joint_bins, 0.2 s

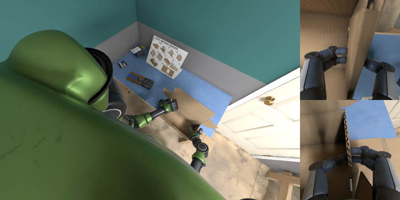R joints 3 -23 96 58 -49 44, 442 -168 878, 67 -4 -74, -5 -100 0, 0, tips 0 -6 127, 12 8 129, -12 8 131. L joints -21 -4 89 -42 -97 -71, 423 176 874, 5 5 -100, 4 100 5, 6, tips 0 10 124, 12 -12 128, -12 -12 128. Torso joints 794. Base. Camera 79 39 1778, 33 28 -90, 64 -77 0

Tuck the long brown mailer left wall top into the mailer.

128 128 128 128 128 128 0 128 128 128 128 128 128 128 128 128 128 128 129 128 127 127 0 128 126 128 128 129 128 128 129 128 128 128 128 128
